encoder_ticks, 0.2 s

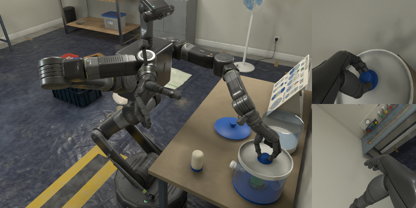R joints 26 119 8 138 -124 97 8, 374 -466 530, 95 -28 -16, -31 -92 -22, 96, tips 15 -12 123, 21 106 124, 4 106 125, -13 107 122, -28 104 102. L joints 92 -7 -96 53 -128 56 -103, 656 -135 187, 14 -18 -97, -99 0 -14, 23, tips 16 -28 124, 23 -66 125, 6 -67 125, -10 -43 56, -22 -42 51. Torso joints 249. Base. Camera 666 -968 940, -44 70 -56, 86 51 -3
2339,3406,2138,3618,638,3154,2144,96,15,-12,123,21,106,124,4,106,125,-13,107,122,-28,104,102,3098,1973,953,2647,593,2686,874,23,16,-28,124,23,-66,125,6,-67,125,-10,-43,56,-22,-42,51,249,0,0,2048

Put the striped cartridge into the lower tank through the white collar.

2339,3407,2139,3619,638,3155,2144,96,15,-12,123,21,106,124,4,106,125,-13,107,122,-28,104,102,3106,1975,956,2651,594,2692,874,8,20,-62,109,20,-46,118,6,-48,116,-11,-42,56,-21,-41,52,249,0,0,2048
